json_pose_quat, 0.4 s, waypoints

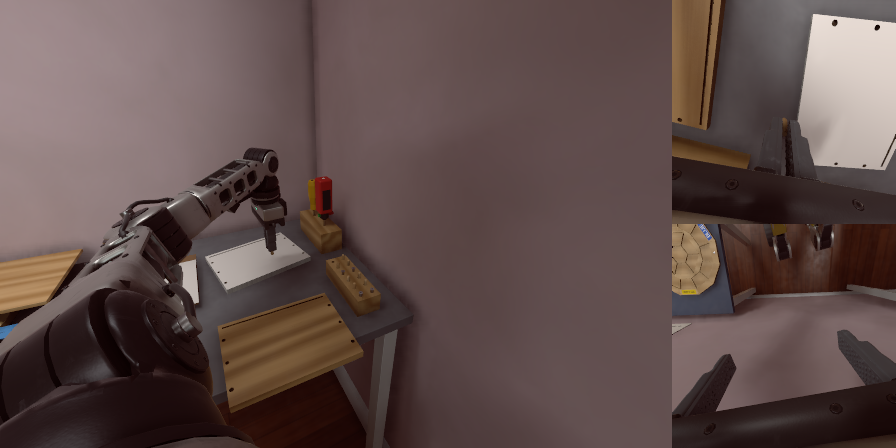R 341 -158 1297, 0 0 -100, 0 100 0, 110. L 337 667 876, 0 0 -100, 13 99 0, 6. Base. Head 53 27. Camera 95 73 1248, 54 71 -45, 80 -60 0
{"right": {"position": [0.341, -0.158, 1.297], "rotation": [0.000, 0.000, -1.000, 0.000], "gripper": 0.110}, "left": {"position": [0.337, 0.667, 0.876], "rotation": [0.001, 0.063, 0.998, 0.001], "gripper": 0.006}, "base": [0.000, 0.000, 0.000], "head": [0.926, 0.468]}

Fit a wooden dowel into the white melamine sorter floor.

{"left": {"position": [0.265, 0.703, 0.860], "rotation": [0.002, -0.146, 0.989, -0.001], "gripper": 0.000}, "head": [0.923, 0.469]}
